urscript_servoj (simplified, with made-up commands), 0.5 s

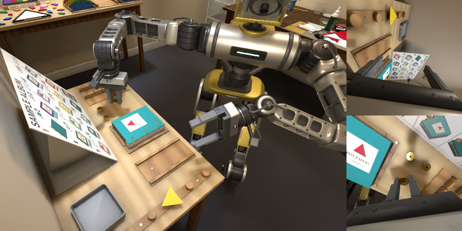R joints 103 103 -100 122 -91 94 -172, 281 -441 61, 0 0 -100, 20 -98 -1, 23. L joints 63 30 -78 127 17 -48 151, 412 -93 139, 56 -78 -29, 25 -17 95, 110. Torso joints 289. Base. Camera 796 -59 582, -69 -19 -70, -30 95 4
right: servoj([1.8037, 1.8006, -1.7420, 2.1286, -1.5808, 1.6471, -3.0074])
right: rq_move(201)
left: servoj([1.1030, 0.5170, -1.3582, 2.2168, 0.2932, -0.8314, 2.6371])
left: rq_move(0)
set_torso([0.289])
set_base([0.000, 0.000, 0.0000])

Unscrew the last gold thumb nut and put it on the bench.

right: servoj([1.7192, 1.8277, -1.8262, 2.0956, -1.6645, 1.4917, -2.8872])
right: rq_move(161)
left: servoj([1.1021, 0.5170, -1.3587, 2.2167, 0.2926, -0.8320, 2.6374])
set_base([0.000, 0.000, -0.0001])
